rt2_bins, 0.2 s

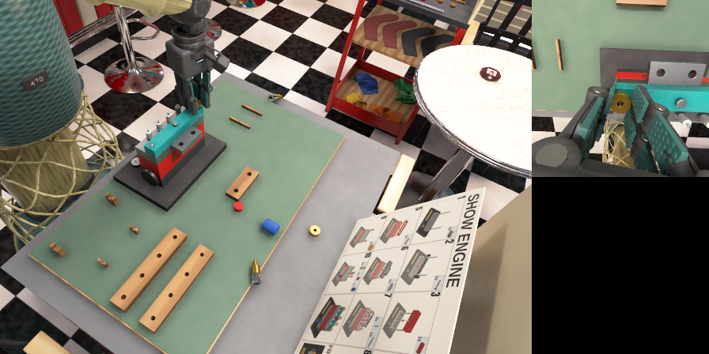R 539 163 180, 0 1 -100, -18 -98 -1, 22. Base. Camera 970 -283 724, -27 54 -80, 82 56 10

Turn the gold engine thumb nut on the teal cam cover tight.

0 128 128 128 128 128 81 255 128 128 128
